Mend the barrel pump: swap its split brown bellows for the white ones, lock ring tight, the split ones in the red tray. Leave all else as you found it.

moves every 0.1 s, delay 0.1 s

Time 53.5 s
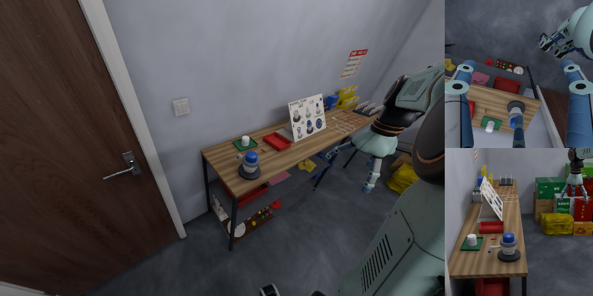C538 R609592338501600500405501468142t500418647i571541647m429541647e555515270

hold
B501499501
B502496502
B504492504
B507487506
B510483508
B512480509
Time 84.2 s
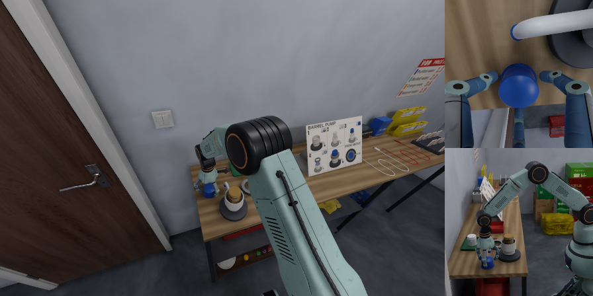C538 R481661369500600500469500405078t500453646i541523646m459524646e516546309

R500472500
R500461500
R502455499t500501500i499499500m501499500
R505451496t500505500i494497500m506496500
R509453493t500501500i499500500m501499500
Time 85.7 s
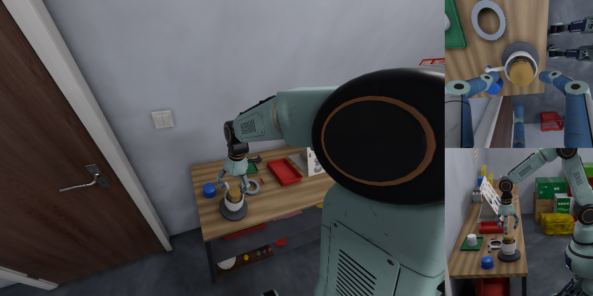C538 R512625348500600500469500405076t500454646i539523646m460523646e538518277

R500500500
hold
R500502500
R500514500
R500527499
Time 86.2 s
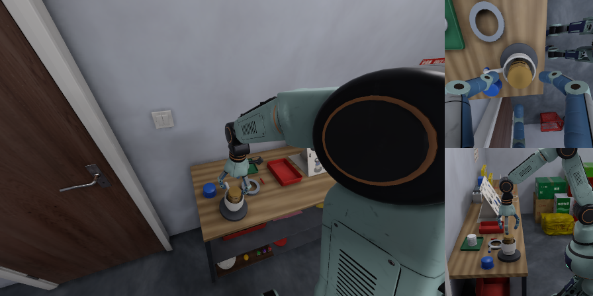C538 R512628348500600500469500405076t500454646i539523646m460523646e537519279

R500530499
R500525499
R500514499
hold
R500500500
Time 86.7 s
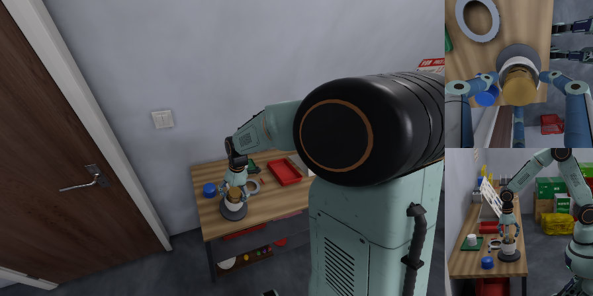C538 R512638347500600500469500405076t500454646i539523646m460523646e535521284

Rt500505500i496497500m504498500
hold
Rm504497500
Rt500505500i496498500m504497500
Ri496498500m504497500
Rt500504500i496498500m504498500
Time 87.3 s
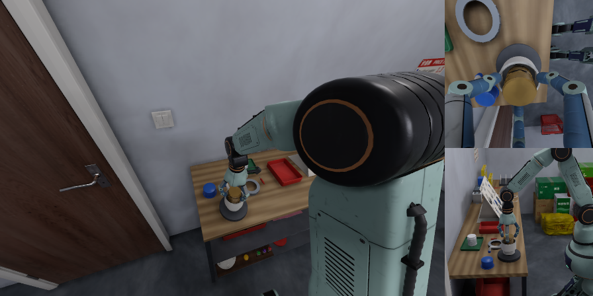C538 R512638347500600500469500405066t500459646i536520646m464520646e535521283

Rt500504500i496498500m504498500
Rt500504500i496498500m504498500
Rt500504500i496498500m504498500
Rt500504500i496498500m504498500
Rt500499500i499500500m501500500
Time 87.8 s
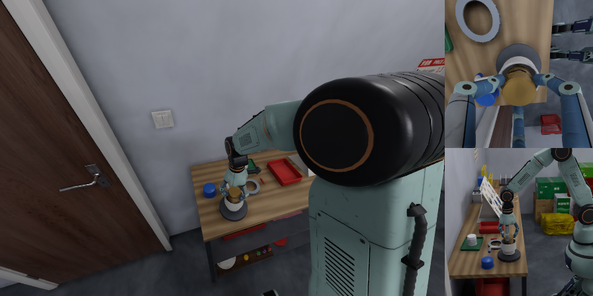C538 R512638347500600500469500405053t500466646i530517647m470517647e535521283

Rt500506499i492495498m508496498
Rt500512496i484491494m516491494
Rt500517494i478488491m521488491
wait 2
R500493500
R501484501
R505476504
R512472508
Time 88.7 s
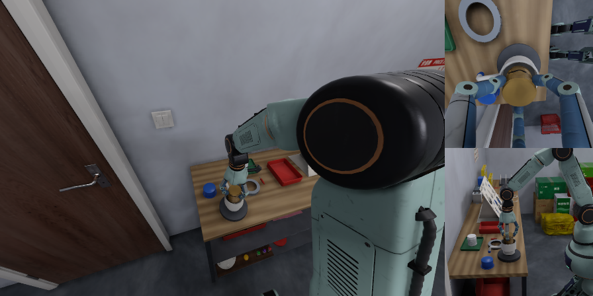C538 R512635348500600500469500405050t500468646i529517646m471516646e536520282

R524480518500502500500
R535492527500504500500
R540501531499505500500
R540504530500506500500
R541505531501507500500
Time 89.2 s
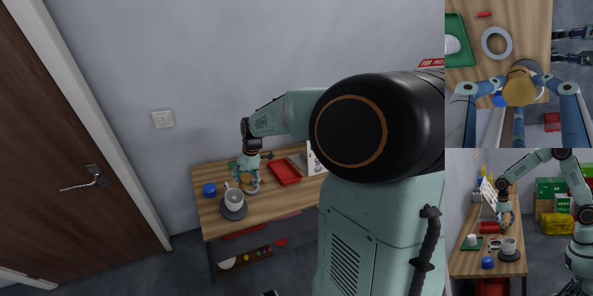C538 R526626358500600499465499406050t500468646i529517646m471516646e540521284

R541505530500507499500
R541505530500507499500
R540505531501507500500
R540505530501507500500
R541505531501507499500
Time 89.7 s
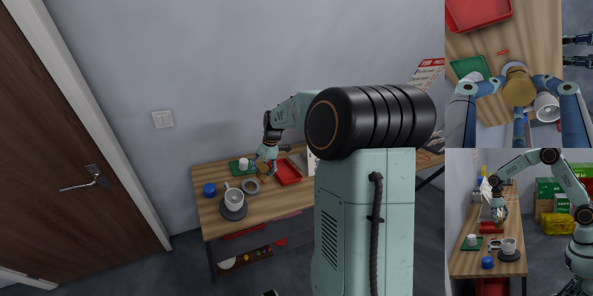C538 R549629375499600499452499412050t500468646i529517646m471516646e546528298

R541505531500507499500
R540506531500507499500
R541506531501507499500
R540507530501507500500
R540510529501507500500
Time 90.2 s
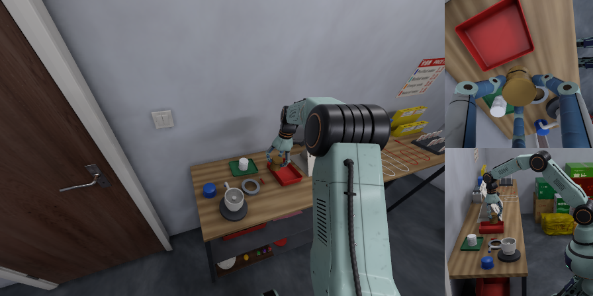C538 R571632393500600499441499419050t500468646i529517646m471516646e556541312

R537515528501507499500
R528519522501506499500
R518521514500504500500
R508513507
R502505502
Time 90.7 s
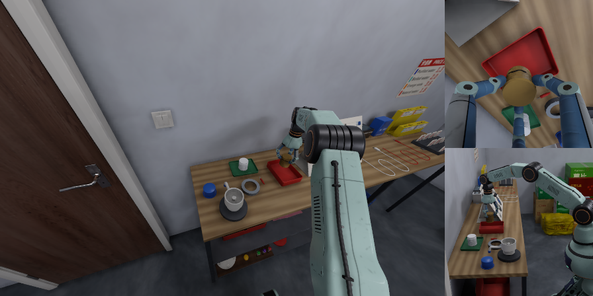C538 R589641406499600499432499427050t500468646i529517646m471516646e566560325

R500500500501500499500
hold
hold
R500511496
R501523493
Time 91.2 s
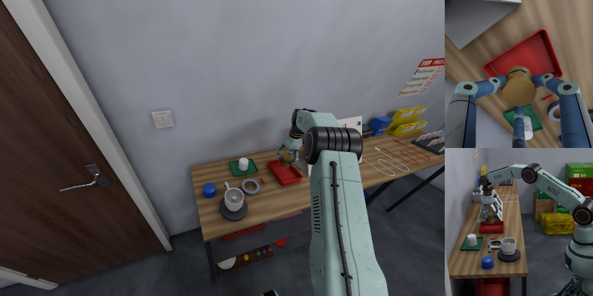C538 R589642406500600500432500427050t500468646i529517646m471516646e566559325

R501528495
R500526499
R499521500
R500513500t500511496i484491494m516492494
R500506500t500504499i495497499m506497499
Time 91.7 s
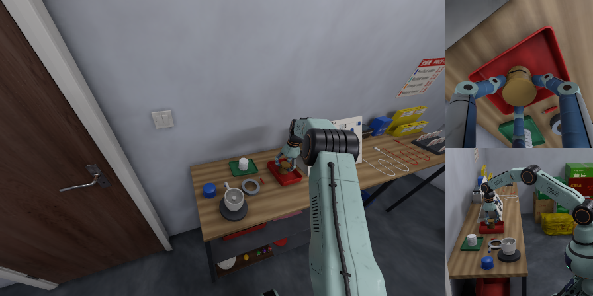C538 R589655404500600500432500427050t500468646i529517646m471516646e567562326

Rt500499500i501501500m499500500
Rt500497500i503502500m497501500
Rt500495500i504502500m496502500
Rt500488500i510505500m490506500
Rt500490500i508504500m492505500
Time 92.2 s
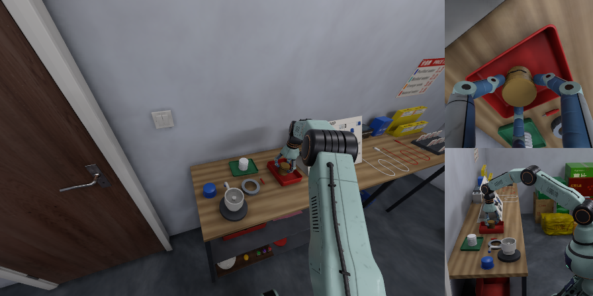C538 R589656404500600500432500427056t500465646i531518646m468518646e567562326

hold
Rt500498501m498501500
hold
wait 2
R500485500
R498469500t500498500i502501500m498501500
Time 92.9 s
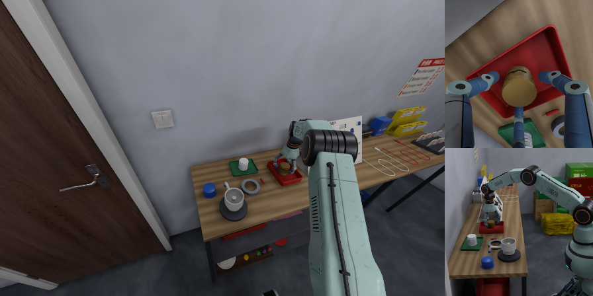C538 R589656404500600500432500427074t500455647i539522646m461522646e567562326

R488461502
R476462504
R462473507
R452487509
R447496510
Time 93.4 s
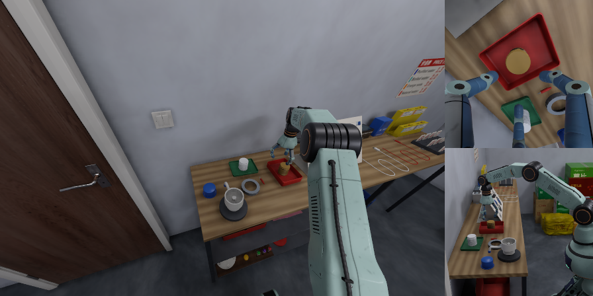C538 R579638406500600500432500427078t500453647i541523646m459523646e561555323

R447501510
R447502510
R447501510
R446501509
R448503509
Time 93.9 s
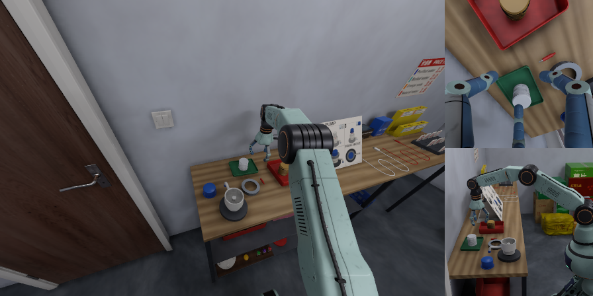C538 R550638411500600500432500427078t500453647i541523646m459523646e548558326

R459509508
R470514506
R484509503
hold
hold
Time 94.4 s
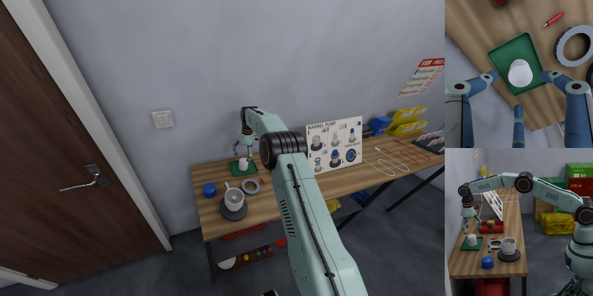C538 R530642415500600500432500427078t500453647i541523646m459523646e539566329

hold
R501509499
R501518499
R501524499
R500525498
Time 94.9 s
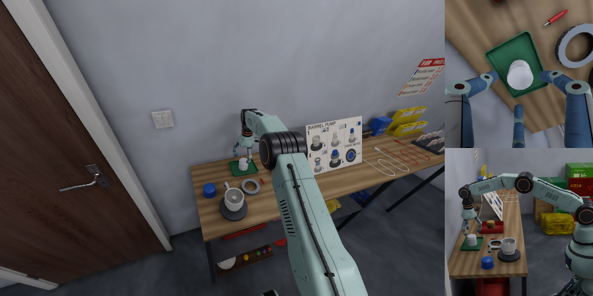C538 R530646414500600500432500427078t500453647i541523646m459523646e539566330

R500521498
R500515499
R501508499
hold
R500500500
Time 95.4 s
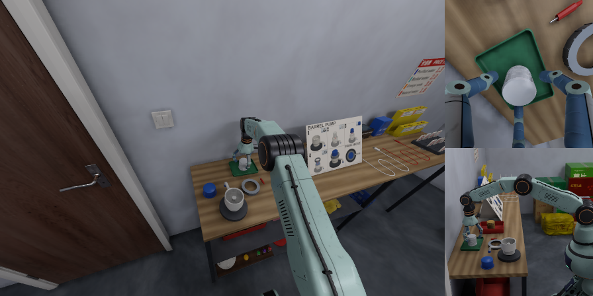C538 R531656414500600500432500427078t500453647i541523646m459523646e539568330

Rt500505500i496498500m504498500
hold
Rt500505499i496498500m504498500
Rt500505499i496498500m504498500
Rt500505500i496498500m504498500
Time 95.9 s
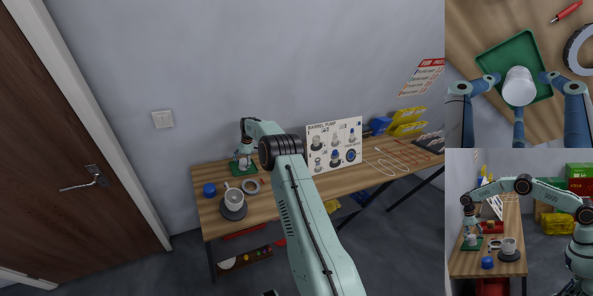C538 R531656414500600500432500427068t500459646i537521646m463521646e539569331

Ri496498500m504498500
Rt500504500i496498500m504498500
Rt500505500i496498500m504498500
Rt500505500i496498500m504498500
Rt500505500i496498500m504498500
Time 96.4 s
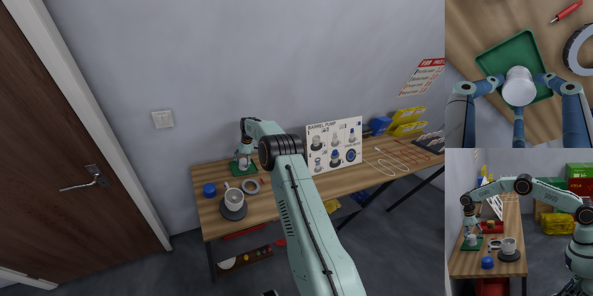C538 R531656414500600500432500427056t500465646i532518646m468518646e539569331

Rt500505500i496498500m504498500
Rt500501500i499499500m501499500
Rt500506498i491495497m509495497
Rt500513496i483490494m517490494
Rt500517494i479488491m521487491
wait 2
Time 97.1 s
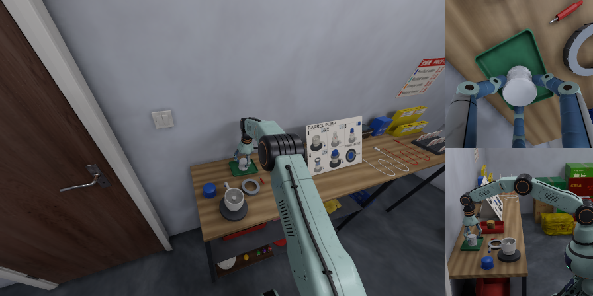C538 R531656414500600500432500427049t500469646i529517646m471517646e539569330

R500487500m520489492
R500473500
R499460497
R498455493
R496455485
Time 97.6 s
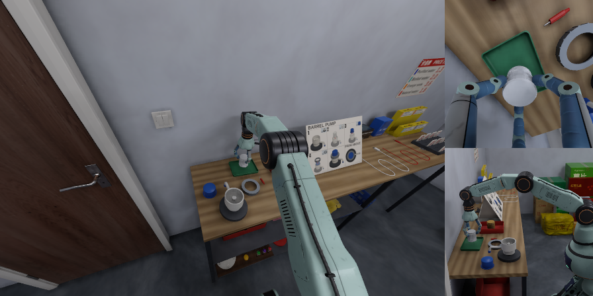C538 R530645413500600500432500427049t500469646i529517646m471517646e539564328

R493460476
R490471465
R488484458
R487492454
R486498452
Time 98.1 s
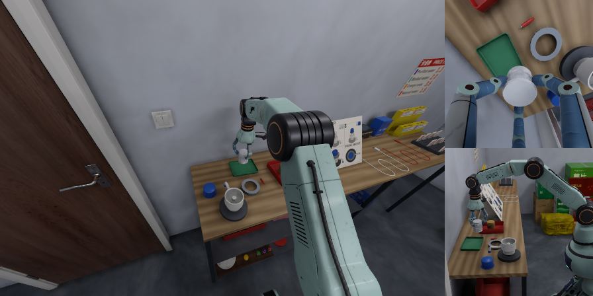C538 R526627398500600501432500427049t500469646i529517646m471517646e538543314

R486500452
R486499452
R486499452
R487500453
R486500452
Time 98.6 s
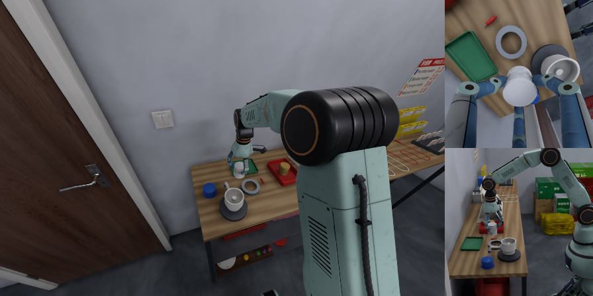C538 R519626371500600501432500427049t500469646i529517646m471517646e536527294

R487499454
R489499461
R491500470
R495500484
hold
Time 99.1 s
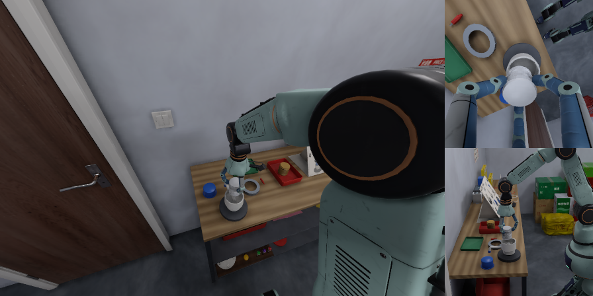C538 R512626348500600501432500427049t500469646i529517646m471517646e538518278

hold
hold
R500507501
R500514501
R500516501
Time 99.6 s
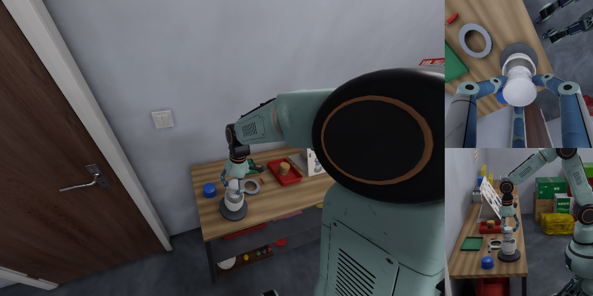C538 R512628348500600500432500427049t500469646i529517646m471517646e537519279

R500515501
R500515500
R500515500
R500513500
R500509500
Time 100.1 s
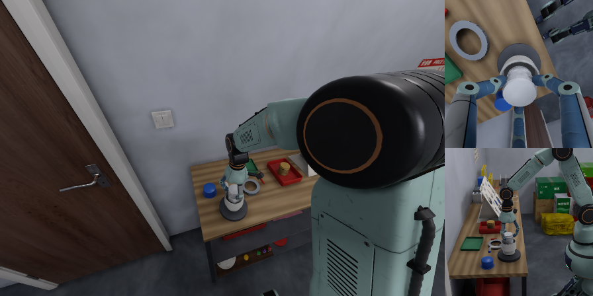C538 R512636348500600500432500427049t500469646i529517646m471517646e536521283

R500505500
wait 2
Rt500508498i490494497m511494497
Rt500499500i499500500m501500500
Rt500498500i502501500m498501500
Rt500496500i503502500m496502500
Rt500488500i509505500m491505500
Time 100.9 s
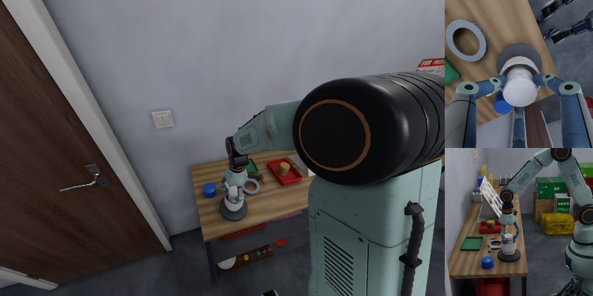C538 R512638348500600500432500427052t500468646i530518646m470518646e535521284

Rt500486500i512507500m489506500
Rt500490500i507504500m493504500
hold
hold
hold
R500493500
